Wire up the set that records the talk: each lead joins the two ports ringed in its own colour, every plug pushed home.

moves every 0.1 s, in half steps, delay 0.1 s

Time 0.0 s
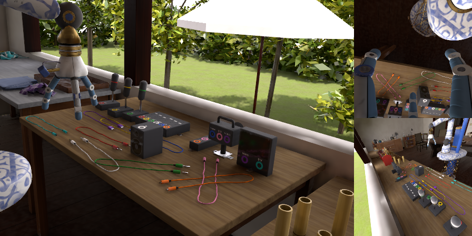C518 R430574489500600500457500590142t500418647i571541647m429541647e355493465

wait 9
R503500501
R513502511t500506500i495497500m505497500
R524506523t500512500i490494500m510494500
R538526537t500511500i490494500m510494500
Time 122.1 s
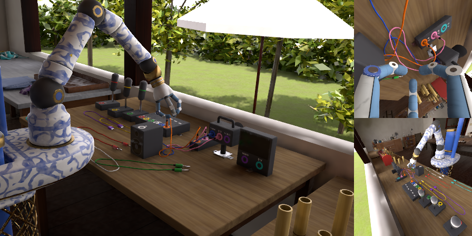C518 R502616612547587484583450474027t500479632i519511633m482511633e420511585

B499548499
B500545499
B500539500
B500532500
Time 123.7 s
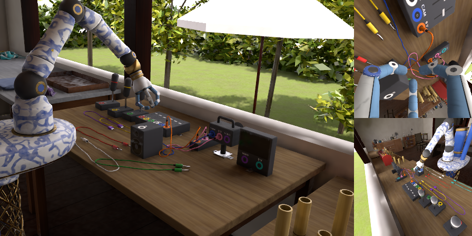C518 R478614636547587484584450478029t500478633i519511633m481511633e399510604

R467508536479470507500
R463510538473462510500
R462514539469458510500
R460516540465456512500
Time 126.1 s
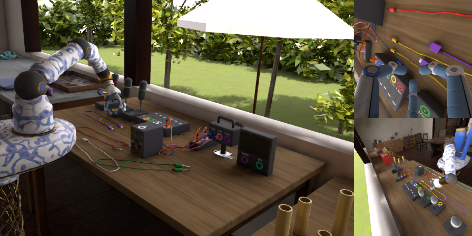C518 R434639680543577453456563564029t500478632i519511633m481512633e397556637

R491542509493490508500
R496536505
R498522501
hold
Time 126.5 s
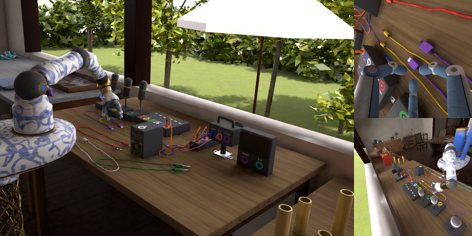C518 R432647681542577452449564557029t500478632i519511633m481512633e396563639

hold
hold
hold
R503508494499502498500
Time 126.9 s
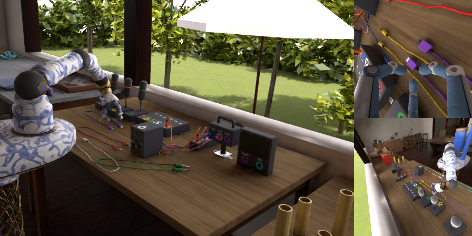C518 R432647681542577452449564557029t500478632i519511633m481512633e396563639

R510516488499504498500
R511518487500506500500
R508518489502506499500
R505518493
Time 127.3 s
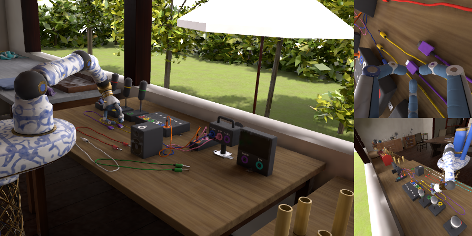C518 R434651679541576450452565559029t500478632i519511633m481512633e398565639

R503514496
R501512497
R501514497i500501500
R503514496
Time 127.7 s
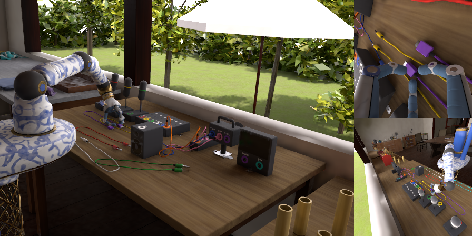C518 R434653679541577451452564560028t500478632i519509631m481510632e398566639

R503512496498500501500
Ri501505502
Ri501505503
Ri500506503m499504501
R503508494i500507503m499504502
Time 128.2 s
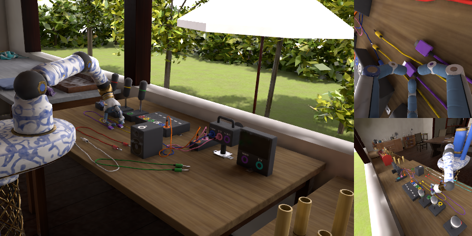C518 R434653679540577451452564560027t500478632i519508631m481509632e398566639

R504508491t500503500i498504502m502502501
R503508494t500505500i496500501m504500501
Rt500505500m504499501
Rt500504500i496499501m504499501
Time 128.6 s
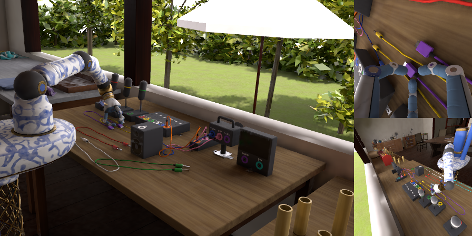C518 R434653678540577451451564560023t500481632i517509632m482509632e398566639

Rt500504501i496499501m504499501
Rt500503500i496499500m504499500
Rt500504500i496499500m505499500
Rt500505500i495500501m505499501
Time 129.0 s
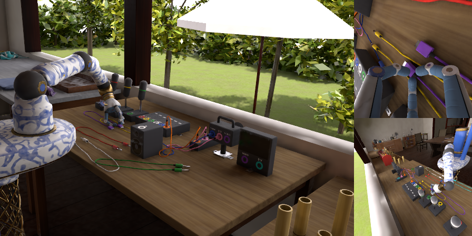C518 R434654678540577450452564560014t500486633i514506632m486506632e398566639

Ri496500501m504499501
Rt500505500i496500501m505499501
Rt500501499i498501499m503500499
Rt500504497i494499497m506498496
R501504497t500505497m507498496
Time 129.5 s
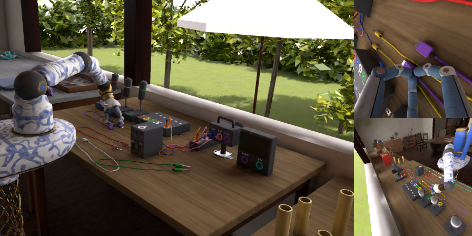C518 R434654678541577450452564560007t500489633i511505633m489505633e398566639

R501492497i493498497m507498496
R501480497
R501468497t500502499i494498497m506497496
R500464500t500503498i493497495m507497495
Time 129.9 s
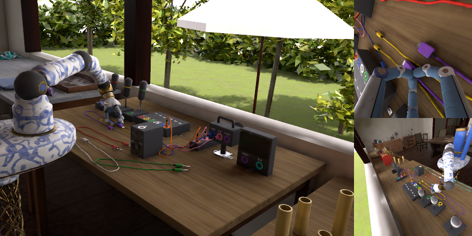C518 R435651678541576450452564559002t500493631i509504632m491504633e398562638

R500468500t500504498i492497495m508496495
R499474498m509496494
R499486498i492496495
hold
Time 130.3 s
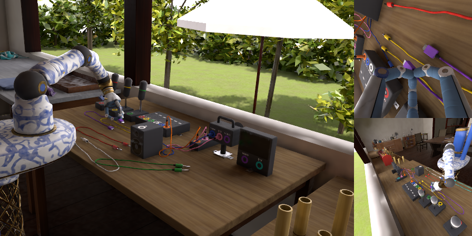C518 R435644678541577450452564559002t500494631i509504632m491504633e398558638

hold
R504480498t500504498
R506458494500498500500e510466485
R512440484501494502500
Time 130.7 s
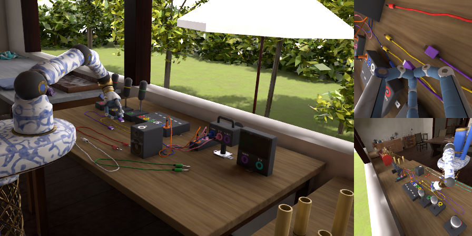C518 R435641677541576450452564559002t500494631i509504633m491504633e399555636

R523426476502488504500
R534418466503484505500i491496493m510495493
R542418455503480505500
R554434444505476504500
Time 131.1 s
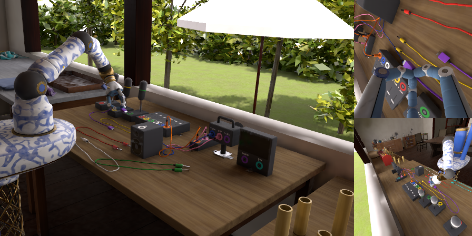C518 R441625671544579457444562555002t500494631i509504633m491504633e403534626

R563454435506476506500
R570472428504474507500
R571486426503472505500t500505496i489495492m511494491
R571494426504470503500t500506496i489494492m512494491
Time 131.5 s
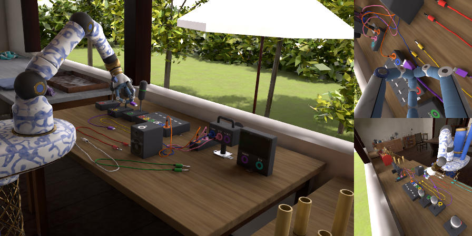C518 R456616657548582469431557545001t500494631i509504633m491504633e408518609

R571496426505468502500i488494491
R573498425504466503500
R575498424503466501500
R575500424504466500500
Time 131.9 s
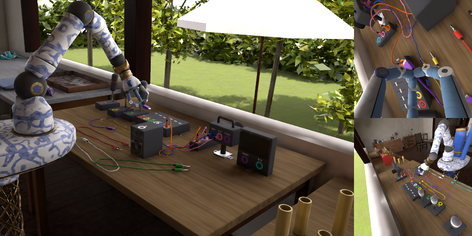C518 R472616641552584484421555527001t500494631i509504633m491504633e411510594

R572500423504464498500
R573498425504464495500
R573498425504464495500e518488440
R572500423504464495500e523494445
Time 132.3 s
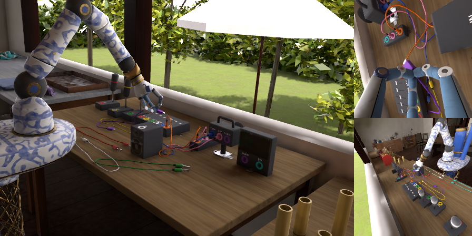C518 R489616625556583502417556506001t500494631i509504633m491504633e414506581

R573500425503466494500
R569498429502468492500
R563500435503470494500e516510492
R564500434503470494500e520516507
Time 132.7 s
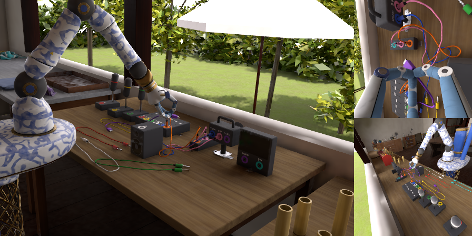C518 R505616609557580519421559487001t500494631i509504633m491504633e419507575

R572494432503470489500e532522492
R575496428502472487500
R577498423502472487500
R574504426503474489500
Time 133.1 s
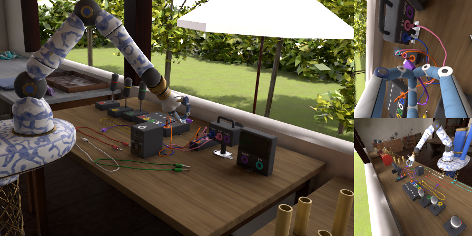C518 R520616594556576533430565471001t500494631i509504633m491504633e428514570

R572512427503476489500
R569528429502478487500
R565546436503480489500
R561554454504484491500
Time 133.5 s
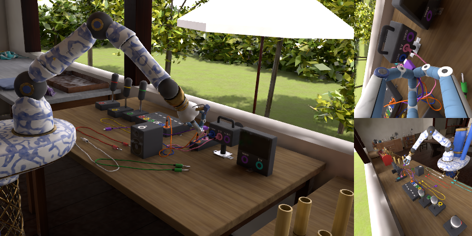C518 R536621578555571545442571460001t500494631i509504633m491504633e442527561

R557556474502488492500
R548544497501494493500
R541524512502498495500
R525508516
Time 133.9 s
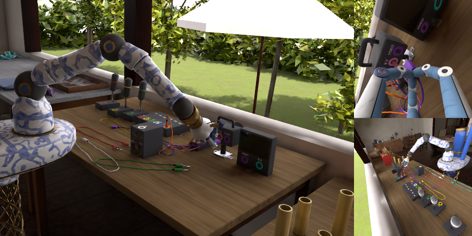C518 R548631574554568550448574456001t500494631i509504633m491504633e450542557

R509502509
hold
hold
hold
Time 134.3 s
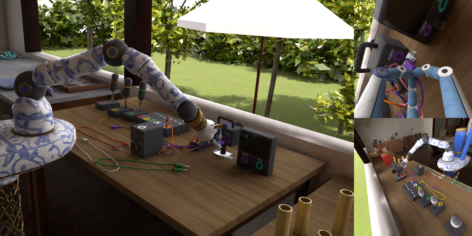C518 R550632576554567551449574457001t500494631i509504633m491504633e450543558

R503498501503500496500
R504496503504498491500
R504498503505496488500
R504498503504494486500
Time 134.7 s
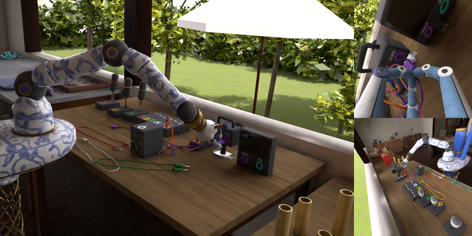C518 R550631576557563552453577458001t500494631i509504633m491504633e451543556

R504498503505494488500
R503496501504496491500
hold
hold
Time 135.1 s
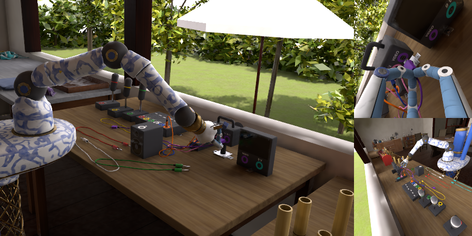C518 R551631576560557556461582458001t500494631i509504633m491504633e451545553

hold
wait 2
R505500504
R506498508
R506498508
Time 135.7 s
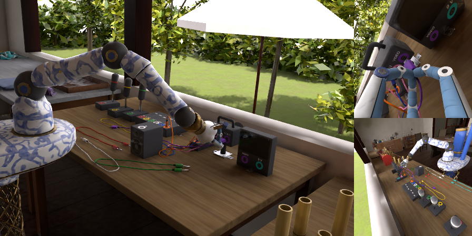C518 R552631577560557556461582458001t500494631i509504633m491504633e451545553

R506500506
R506502506
R503502505
R502502504
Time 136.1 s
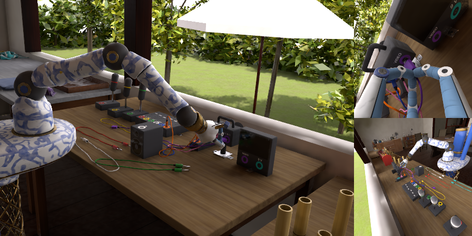C518 R553631579560557556461582458001t500494631i509504633m491504633e452546554

R500502504
R501504506
hold
R504500503
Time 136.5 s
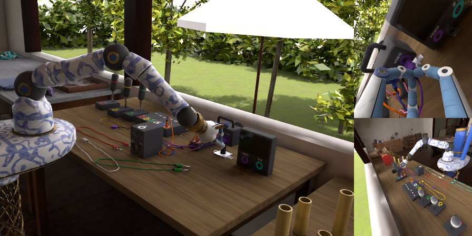C518 R553632580560557556461582458001t500494631i509504633m491504633e452547555

R505498504
R506498506
R508498507
R513498511
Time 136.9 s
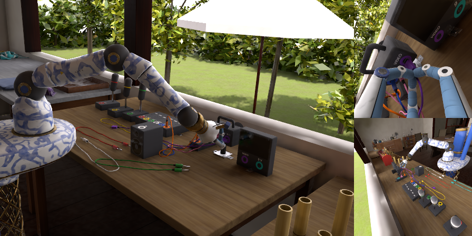C518 R554631580560557556460582458001t500495631i509504633m491504633e452547555

R514498513
R509500513
hold
hold
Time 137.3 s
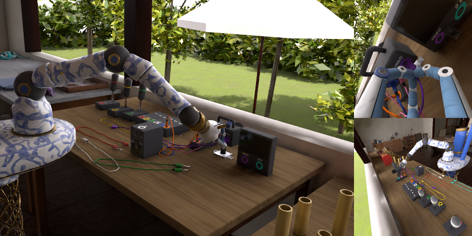C518 R555631581560557556460582458001t500495630i509505633m491505633e452548556

hold
R507502512504500495500
R509504513509500491500
R512506514509500491500
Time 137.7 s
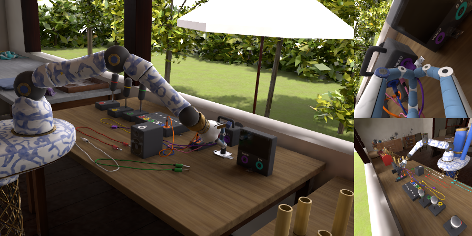C518 R555631581561555557462583460001t500496630i509505633m491506633e453549554

R514504518508500494500
R519502522
R522502529
R529502532
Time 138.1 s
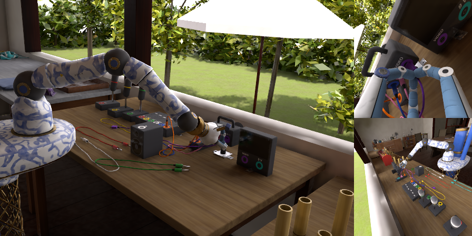C518 R556632581563551559465586463002t500496629i509506632m491507632e453551553

R530502534501498497500
R529504532
hold
R519506524
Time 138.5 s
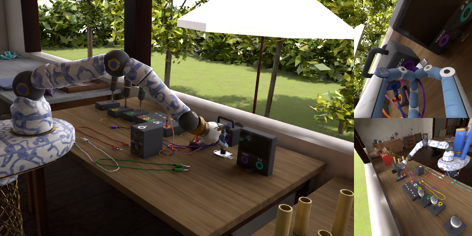C518 R557631582563551559465586463003t500497627i509508630m490509630e453552554

R512506518
R507506512
R502506508
hold
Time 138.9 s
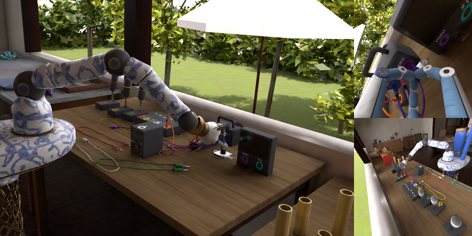C518 R556631582563550559466586463002t500496629i509507632m490507632e453550553

R506504511
hold
hold
R501504506t500503499i490494494m511493493
R497502499t500502500i492494495m509494495
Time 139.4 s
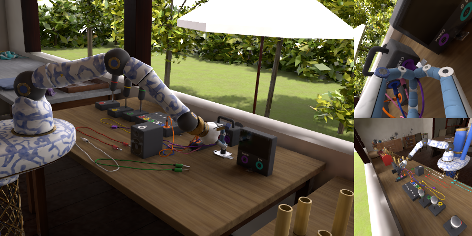C518 R556631582563550559466587463002t500495630i509505632m491506633e453550553

R494502497t500502500i493496496m508495495
R492500493t500501500i494497496m507496496
Ri495498496m506498496
Ri494498496
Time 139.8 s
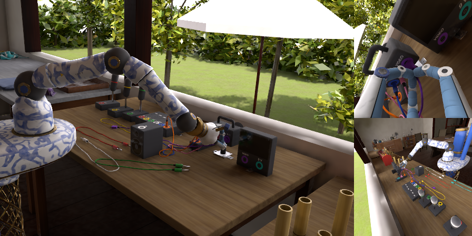C518 R555632581563550559466587463001t500494631i509504633m491504633e453549552

hold
Ri495498497m505498497
hold
Rt500501500
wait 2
Rt500500499i497499498m504499497
Rt500496500i500501498m500501498
Rt500492501i504503499m496504499
Rt500491501i505504499m495504499
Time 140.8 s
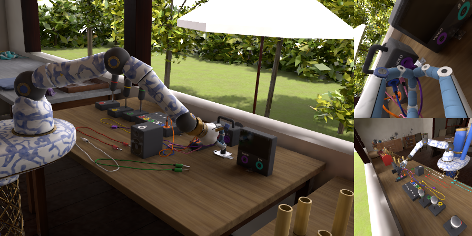C518 R555632581563550559466587463003t500492631i509504633m491504633e453549552

Rm495504500
hold
Rm499501500
hold
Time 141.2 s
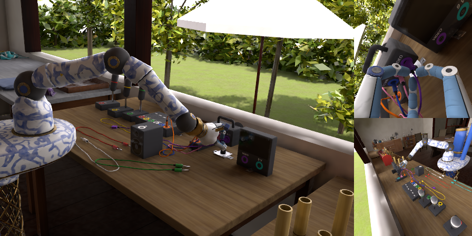C518 R555632580563550559466587463016t500484632i513508632m486508633e453549552

R495500496e498496492
R487500489e493488488
R479498482e492484486
R479498482e492484489
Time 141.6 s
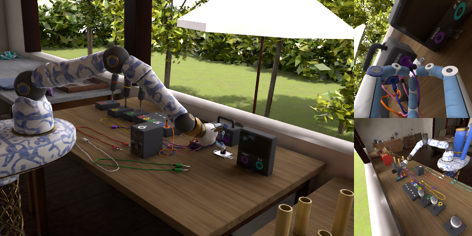C518 R552631578563550559466587463016t500484632i513508632m486508633e452547550

R482490483498500501500t500495500i505503500m495503500e491480491
R484472486
R481450490
R477430487t500498500
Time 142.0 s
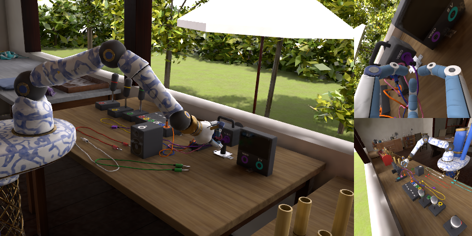C518 R548625575563550559466586463026t500479632i518510632m481510633e448540549

R474418485
R474416485
R480432484m501500500
R492458481
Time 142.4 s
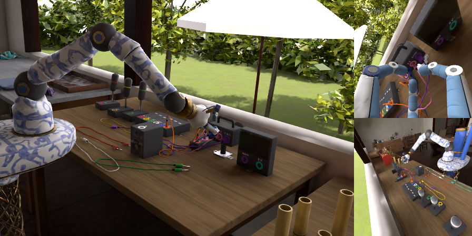C518 R543608571563551559466586463027t500479632i518511632m481511633e441527549

R500478484
R502492492
hold
hold
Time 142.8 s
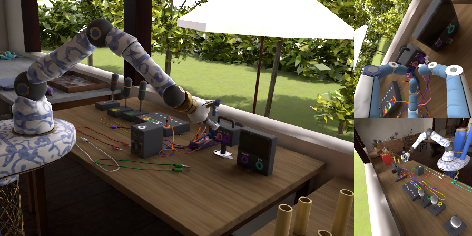C518 R543606569563551559466586463027t500478632i518511632m482511633e440526549

hold
B500497500
B500488500
B499476500
B499466500
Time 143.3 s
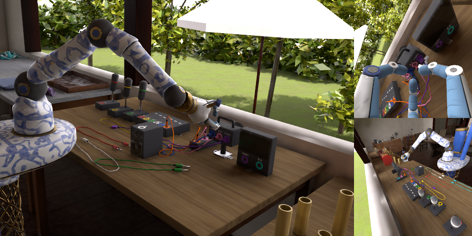C518 R545605567563551559466586462027t500478632i518511632m482511633e443526545

B499461500
B499462500
B498467499
B499476499
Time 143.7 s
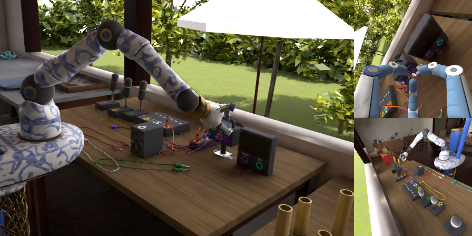C518 R557606554563551559466586463027t500478632i518511632m482511633e454526532

B500488500
R499498503
hold
hold
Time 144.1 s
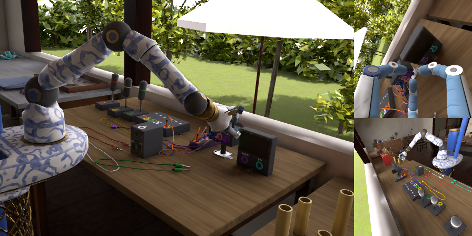C518 R559605551563551559466586463027t500478632i518511632m482511633e456526530

hold
hold
R488488511501500502500t500499500i501500500m499500500
R477478524502500504500
